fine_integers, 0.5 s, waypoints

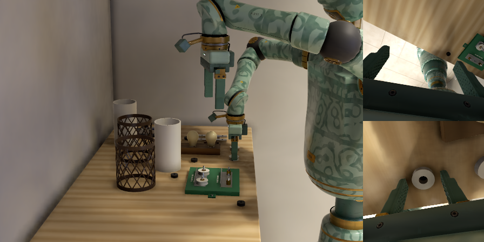R 306 -324 922, 0 -1 -100, -24 -97 1, 56. L 517 253 1280, 0 0 -100, 0 -100 0, 110. Base. Camera 802 1509 1593, -15 -95 -28, -99 16 0
30632,-32412,92183,31133,-3733,-33,5616,51724,25257,127967,-31415,-13,16,11000,0,0,0

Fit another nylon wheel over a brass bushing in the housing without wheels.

30668,-32397,91369,31142,-3739,-6,2816,51716,25272,127957,-31418,-14,10,11000,-3,-9,-1
